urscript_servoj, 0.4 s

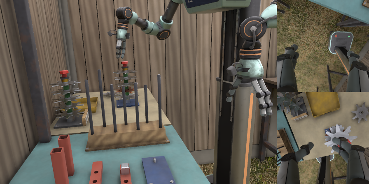R joints -3 43 125 42 -102 142, 416 -350 314, 20 0 -98, -47 -88 -9, 49, tips 0 -34 145, 12 33 146, -12 33 146. L joints -53 69 131 39 -62 134, 203 362 188, 0 0 -100, 0 -100 0, 126, tips 0 75 145, 12 -74 147, -12 -74 147. Torso joints 932. Base. Camera 755 866 422, -33 -91 -25, -93 35 -5
servoj([-0.0530, 0.7445, 2.1765, 0.7336, -1.7744, 2.4765]) # right
rq_move(156) # right
set_thumb([0.000, -0.034, 0.145]) # right
set_index([0.012, 0.033, 0.146]) # right
set_middle([-0.012, 0.033, 0.146]) # right
servoj([-0.9325, 1.2024, 2.2926, 0.6805, -1.0888, 2.3386]) # left
rq_move(0) # left
set_thumb([0.000, 0.075, 0.145]) # left
set_index([0.012, -0.074, 0.147]) # left
set_middle([-0.012, -0.074, 0.147]) # left
set_torso([0.932])
set_base([0.000, 0.000, 0.0000])

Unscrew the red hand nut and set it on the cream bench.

servoj([-0.1017, 0.9767, 2.1190, 0.9899, -1.7589, 2.5315]) # right
rq_move(155) # right
servoj([-0.9333, 1.2033, 2.2935, 0.6793, -1.0887, 2.3407]) # left
set_base([0.000, 0.000, 0.0003])
